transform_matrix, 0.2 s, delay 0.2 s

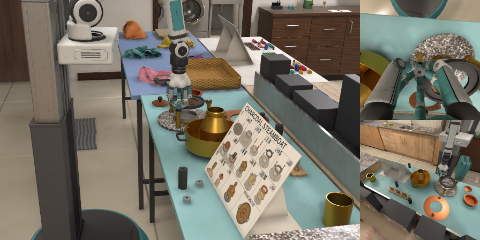R 427 102 122, 0 -1 -100, 68 73 0, 21, tips 0 -19 147, 17 -4 146, 11 14 147, -10 16 147, -20 -4 147. Base. Camera 324 -1762 847, 5 92 -39, 100 -5 2
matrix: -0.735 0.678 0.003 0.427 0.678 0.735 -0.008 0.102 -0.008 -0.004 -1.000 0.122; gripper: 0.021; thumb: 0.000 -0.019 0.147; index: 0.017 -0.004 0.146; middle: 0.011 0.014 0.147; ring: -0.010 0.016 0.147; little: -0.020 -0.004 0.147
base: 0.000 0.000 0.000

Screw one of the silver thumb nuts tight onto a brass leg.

matrix: 0.059 0.998 -0.013 0.425 0.998 -0.059 -0.005 0.100 -0.006 -0.012 -1.000 0.122; gripper: 0.007; thumb: 0.000 -0.010 0.142; index: 0.005 -0.003 0.141; middle: 0.002 0.003 0.140; ring: -0.003 0.002 0.139; little: -0.006 -0.003 0.140
